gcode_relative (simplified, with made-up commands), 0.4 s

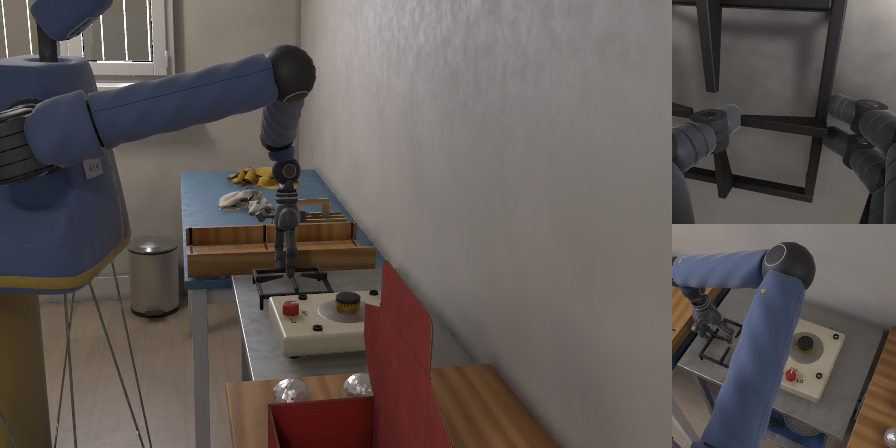R 549 288 55, 5 -17 -98, -26 95 -18, 68, tips 0 -46 176, 15 45 178, -15 44 178. Camera 775 -1633 768, -5 96 -29, 100 6 3

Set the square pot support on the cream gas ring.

G91 G1 X0.1 Y-0.4 Z3.2 A0.0 B0.0 C0.0 S53.2
M100 (thumb) 0.0 1.6 0.7
M100 (index) 0.0 -2.8 -0.2
M100 (middle) 0.0 -2.4 -0.3
